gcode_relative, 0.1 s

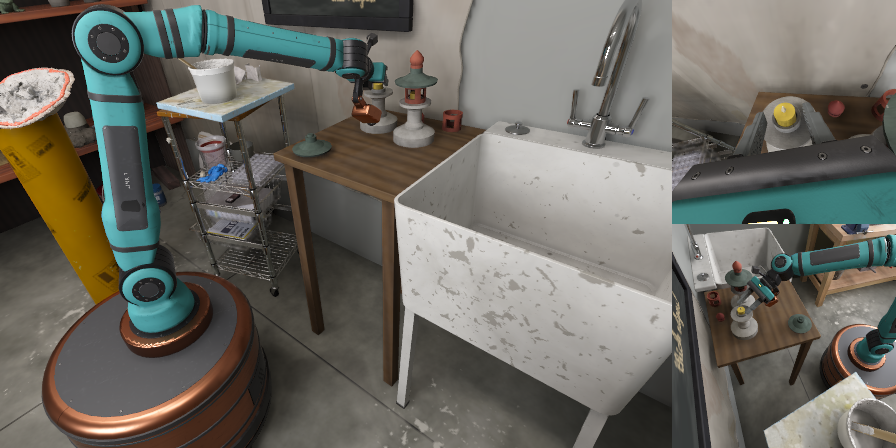R 867 -121 992, 80 35 -49, 42 -91 3, 51. Camera -43 -983 1326, 52 64 -57, 74 -67 -7

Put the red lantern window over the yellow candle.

G91 G1 X-2.4 Y3.9 Z10.4 A-1.5 B2.1 C0.0 S83.9
